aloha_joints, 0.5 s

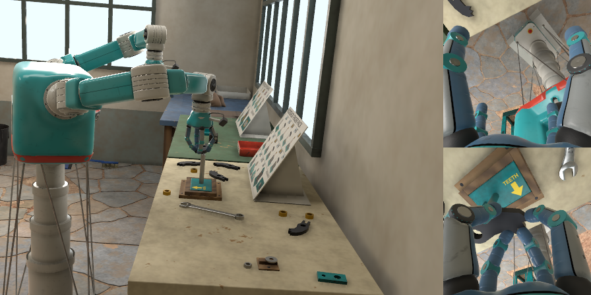R joints 90 81 -82 109 -75 83 55, 434 -336 161, 1 4 -100, -99 16 0, 29, tips 0 -33 123, 21 0 123, 0 9 120, -16 0 125. L joints 116 22 -67 84 -66 98 0, 350 -55 295, 0 0 -100, 0 -100 0, 126, tips 0 73 123, 73 0 123, 0 -73 123, -73 0 123. Torso joints 429. Base. Camera -127 -1811 549, 39 89 -23, 92 -38 8
[2.028, 0.381, -1.171, 1.467, -1.148, 1.711, 0.007, 1.00, 0.000, 0.073, 0.123, 0.073, 0.000, 0.123, 0.000, -0.073, 0.123, -0.073, 0.000, 0.123, 1.579, 1.417, -1.425, 1.907, -1.309, 1.448, 0.962, 0.23, 0.000, -0.033, 0.123, 0.021, 0.000, 0.123, 0.000, 0.009, 0.120, -0.016, 0.000, 0.125, 0.429, 0.000, 0.000, 0.000]

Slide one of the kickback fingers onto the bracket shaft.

[2.028, 0.381, -1.171, 1.467, -1.147, 1.711, 0.008, 1.00, 0.000, 0.073, 0.123, 0.073, 0.000, 0.123, 0.000, -0.073, 0.123, -0.073, 0.000, 0.123, 1.538, 1.409, -1.438, 1.922, -1.347, 1.401, 0.972, 0.11, 0.000, -0.010, 0.114, -0.011, -0.005, 0.103, 0.002, -0.007, 0.110, 0.017, -0.005, 0.102, 0.429, 0.000, 0.000, 0.000]
